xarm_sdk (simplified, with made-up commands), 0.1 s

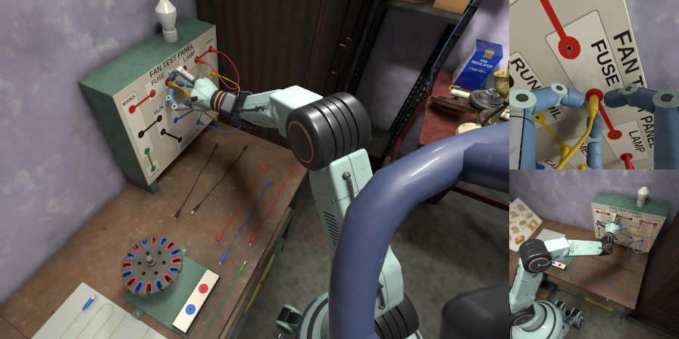R 663 -295 365, 100 2 0, 1 -81 59, 26, tips 0 -21 133, 18 10 132, -18 11 132. Base. Camera 140 236 852, 26 -58 -77, -88 -46 5
arm.set_servo_cartesian([662.9, -294.5, 364.5, 90.0, -53.9, 90.9])
arm.set_gripper_position(154)
arm.move_thumb(0.0, -20.9, 132.5)
arm.move_index(18.0, 10.5, 132.3)
arm.move_middle(-17.9, 10.7, 132.3)
base.move(0.0, 0.0, 0.0)

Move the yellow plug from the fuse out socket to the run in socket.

arm.set_servo_cartesian([662.5, -294.9, 364.8, 90.0, -53.9, 90.9])
arm.set_gripper_position(98)
arm.move_thumb(0.0, -15.9, 132.6)
arm.move_index(14.0, 8.5, 132.3)
arm.move_middle(-13.9, 7.7, 132.3)
